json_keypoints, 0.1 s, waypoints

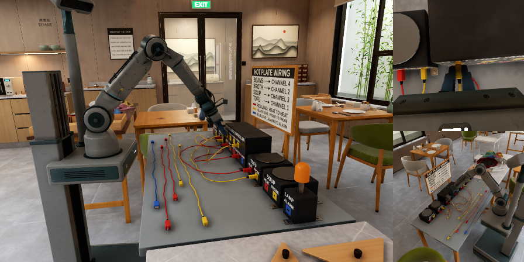R 633 203 99, 48 4 -88, 11 -99 2, 12. Base. Camera 434 -1094 441, 4 97 -24, 100 -5 -3
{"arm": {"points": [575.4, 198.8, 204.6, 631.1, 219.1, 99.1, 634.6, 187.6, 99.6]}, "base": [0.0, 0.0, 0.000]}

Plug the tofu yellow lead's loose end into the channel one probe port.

{"arm": {"points": [572.7, 198.1, 203.4, 630.6, 214.0, 99.0, 633.0, 194.1, 99.3]}, "base": [0.1, 0.0, -0.001]}
